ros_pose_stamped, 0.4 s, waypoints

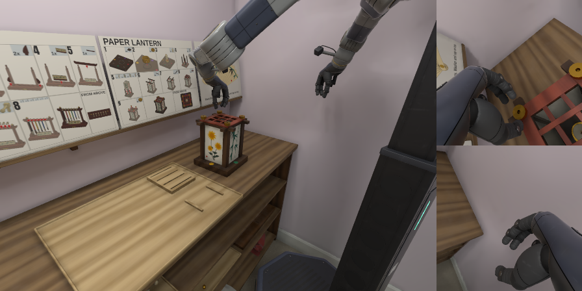R 303 -199 328, 0 0 -100, 83 -56 0, 34, tips 15 23 125, 24 71 126, 6 71 125, -10 40 67, -21 39 60. L 566 160 256, -1 0 -100, -32 95 0, 34, tips 15 -22 124, 24 -71 125, 6 -72 125, -10 -41 66, -21 -40 59. Base. Camera -255 693 498, 76 -49 -41, -53 -85 3
right_pose: {position: {x: 0.3034, y: -0.1986, z: 0.3275}, orientation: {x: 0.883, y: 0.469, z: 0.000, w: 0.001}}
right_gripper: {position: 0.0337}
right_thumb: {thumb_x: 0.0149, thumb_y: 0.0226, thumb_z: 0.1246}
right_index: {index_x: 0.0238, index_y: 0.0713, index_z: 0.1255}
right_middle: {middle_x: 0.0063, middle_y: 0.0712, middle_z: 0.1251}
right_ring: {ring_x: -0.0098, ring_y: 0.0402, ring_z: 0.0666}
right_little: {little_x: -0.0212, little_y: 0.0392, little_z: 0.0599}
left_pose: {position: {x: 0.5659, y: 0.1602, z: 0.2562}, orientation: {x: 0.160, y: -0.987, z: -0.002, w: 0.003}}
left_gripper: {position: 0.0341}
left_thumb: {thumb_x: 0.0153, thumb_y: -0.0224, thumb_z: 0.1243}
left_index: {index_x: 0.0236, index_y: -0.0714, index_z: 0.1250}
left_middle: {middle_x: 0.0062, middle_y: -0.0716, middle_z: 0.1252}
left_ring: {ring_x: -0.0098, ring_y: -0.0406, ring_z: 0.0664}
left_little: {little_x: -0.0212, little_y: -0.0396, little_z: 0.0592}
base: {forward: 0.0000, left: 0.0000, turn_left: 0.000}

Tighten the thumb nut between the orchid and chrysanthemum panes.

right_pose: {position: {x: 0.3029, y: -0.1982, z: 0.3277}, orientation: {x: 0.883, y: 0.469, z: 0.000, w: 0.002}}
right_gripper: {position: 0.0338}
right_thumb: {thumb_x: 0.0150, thumb_y: 0.0228, thumb_z: 0.1246}
right_index: {index_x: 0.0237, index_y: 0.0709, index_z: 0.1255}
right_middle: {middle_x: 0.0063, middle_y: 0.0707, middle_z: 0.1250}
right_ring: {ring_x: -0.0099, ring_y: 0.0411, ring_z: 0.0661}
right_little: {little_x: -0.0213, little_y: 0.0391, little_z: 0.0597}
left_pose: {position: {x: 0.5537, y: 0.1866, z: 0.2565}, orientation: {x: 0.473, y: -0.881, z: -0.002, w: 0.005}}
left_gripper: {position: 0.0346}
left_thumb: {thumb_x: 0.0154, thumb_y: -0.0224, thumb_z: 0.1243}
left_index: {index_x: 0.0236, index_y: -0.0715, index_z: 0.1250}
left_middle: {middle_x: 0.0063, middle_y: -0.0716, middle_z: 0.1252}
left_little: {little_x: -0.0214, little_y: -0.0395, little_z: 0.0588}
